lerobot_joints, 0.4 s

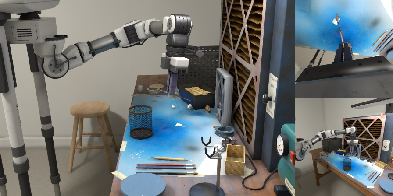R joints -29 105 81 94 67 99 -93, 699 -182 152, -13 -3 -99, 41 -91 -2, 5. Torso joints 497. Camera 657 -1242 475, -4 95 -31, 100 3 -3
{"j1.pos": -29.4, "j2.pos": 105.1, "j3.pos": 80.9, "j4.pos": 94.3, "j5.pos": 66.6, "j6.pos": 98.7, "j7.pos": -92.6, "grip.pos": 4, "t1.pos": 496.8}

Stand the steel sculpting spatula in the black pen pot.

{"j1.pos": -28.7, "j2.pos": 105.1, "j3.pos": 77.2, "j4.pos": 91.3, "j5.pos": 48.5, "j6.pos": 103.9, "j7.pos": -91.7, "grip.pos": 0, "t1.pos": 496.1}
